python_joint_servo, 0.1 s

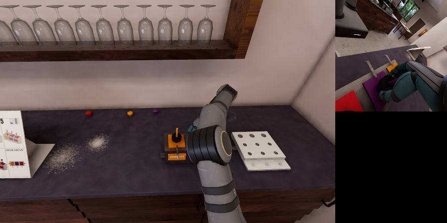R joints 159 -46 125 73 62 106 -136, 491 1 145, 0 0 -100, -27 96 0, 39, tips 13 13 104, 18 65 105, 3 65 105. Torso joints 577. Base. Camera 26 155 661, 78 -3 -63, -4 -100 0
arm.servo_j([2.768, -0.801, 2.183, 1.275, 1.077, 1.854, -2.375])
arm.gripper.move(0.039)
arm.move_thumb(0.013, 0.013, 0.104)
arm.move_index(0.018, 0.065, 0.105)
arm.move_middle(0.003, 0.065, 0.105)
torso.move(0.577)
base.move(0.000, 0.000, 0.000)

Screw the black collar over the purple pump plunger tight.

arm.servo_j([2.551, -0.635, 2.014, 1.630, 1.201, 1.511, -2.007])
arm.gripper.move(0.023)
arm.move_thumb(0.013, 0.024, 0.102)
arm.move_index(0.018, 0.059, 0.104)
arm.move_middle(0.003, 0.061, 0.104)
